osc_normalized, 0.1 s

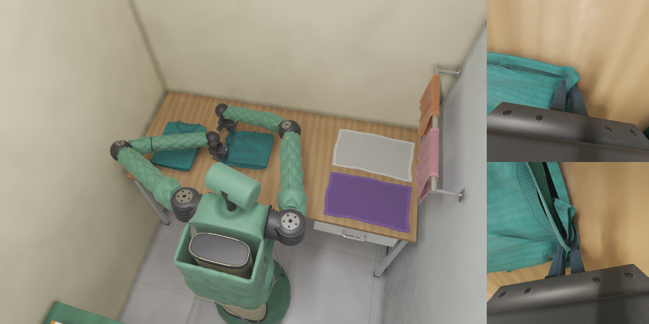R 785 288 840, 0 -16 -99, 1 99 -16, 10. L 574 281 841, 0 -17 -99, 1 99 -17, 10. Base. Camera -510 -339 2698, 49 22 -84, 27 -96 -10

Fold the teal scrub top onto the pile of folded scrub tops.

[0.003, -0.005, 0.002, 0.009, -0.008, 0.001, 0.91, 0.002, -0.007, -0.002, 0.004, 0.005, 0.000, 0.92, 0.000, 0.000, 0.000]
